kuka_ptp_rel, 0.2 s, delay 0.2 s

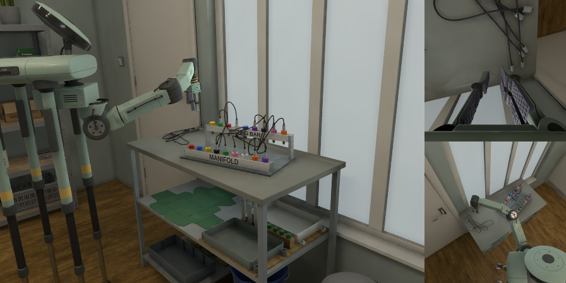R joints -14 108 -82 64 -81 98 -122, 654 480 961, 8 10 -99, -39 92 6, 24. Torso joints 574. Base. Camera 677 -1476 1313, 3 96 -27, 100 -4 -4

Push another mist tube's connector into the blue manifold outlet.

PTP_REL {A1 -3.14, A2 -2.11, A3 -1.41, A4 -3.71, A5 -0.99, A6 -0.79, A7 -4.13}
